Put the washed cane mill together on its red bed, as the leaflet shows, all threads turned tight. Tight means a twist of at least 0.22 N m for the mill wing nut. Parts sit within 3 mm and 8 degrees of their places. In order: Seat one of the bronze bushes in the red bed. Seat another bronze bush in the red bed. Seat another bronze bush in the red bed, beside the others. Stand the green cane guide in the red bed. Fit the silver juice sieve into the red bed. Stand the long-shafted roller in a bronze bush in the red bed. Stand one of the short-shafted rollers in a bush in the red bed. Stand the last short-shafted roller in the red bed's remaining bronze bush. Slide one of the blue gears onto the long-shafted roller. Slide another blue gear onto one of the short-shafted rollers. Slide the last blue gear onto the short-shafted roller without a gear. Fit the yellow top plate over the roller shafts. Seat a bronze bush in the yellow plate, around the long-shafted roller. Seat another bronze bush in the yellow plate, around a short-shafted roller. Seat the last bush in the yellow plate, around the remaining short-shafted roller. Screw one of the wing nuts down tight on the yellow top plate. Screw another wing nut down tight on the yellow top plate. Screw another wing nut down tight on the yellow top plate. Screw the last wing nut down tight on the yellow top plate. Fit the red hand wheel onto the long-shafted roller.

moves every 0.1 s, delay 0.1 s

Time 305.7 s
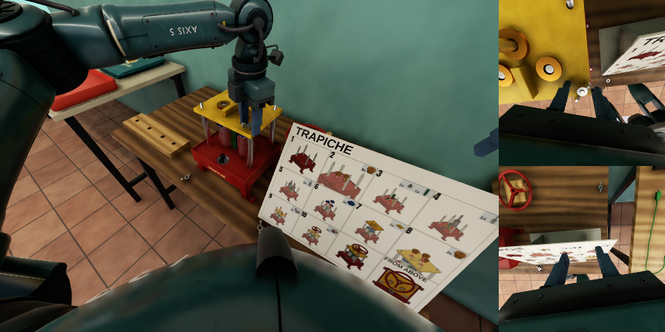C548 R592548298511597524590500456050e633529237 L499572345500600499554499416046e430520316 E506548

L500500500500496500500
L500500500500477500500
L500500500500456500500
L500500500500446500500
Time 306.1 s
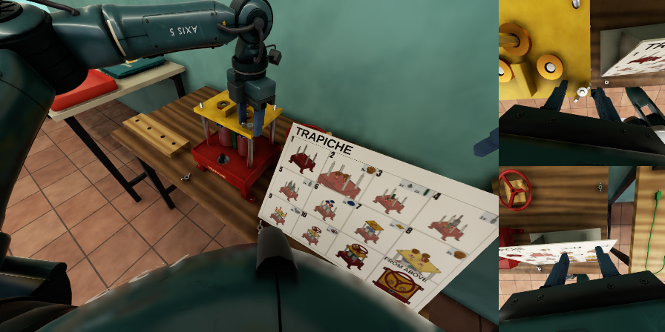C548 R592548298511597524590500456050e633529237 L499572345500600499566499425052e430519316 E506548

L500500500500445500500
L500500500500445500500e501491498
L500499500500445500500
L500500500500445500500
